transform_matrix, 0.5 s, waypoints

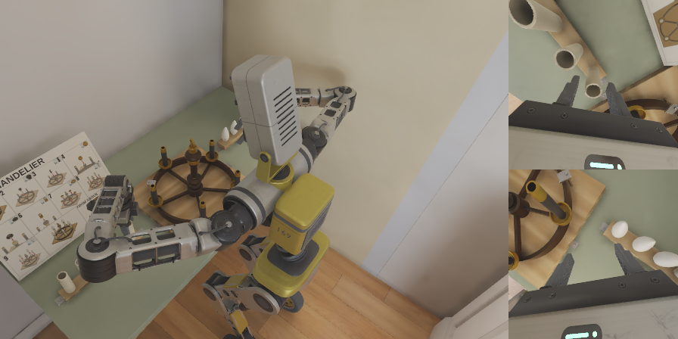R 386 -278 121, 34 35 -87, 72 -69 0, 76. L 394 291 89, 0 0 -100, 64 -77 0, 50. Base. Camera -284 627 1147, 36 -57 -74, -79 -61 8
right matrix: 0.605 0.720 0.340 0.386 0.630 -0.694 0.348 -0.278 0.487 0.003 -0.874 0.121; gripper: 0.076
left matrix: 0.766 0.643 0.002 0.394 0.643 -0.766 0.003 0.291 0.003 -0.001 -1.000 0.089; gripper: 0.050
base: 0.000 0.000 0.000

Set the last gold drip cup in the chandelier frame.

right matrix: 0.709 0.585 0.394 0.383 0.513 -0.811 0.282 -0.413 0.484 0.002 -0.875 0.069
left matrix: 0.766 0.643 0.002 0.394 0.643 -0.766 0.004 0.291 0.004 -0.001 -1.000 0.089
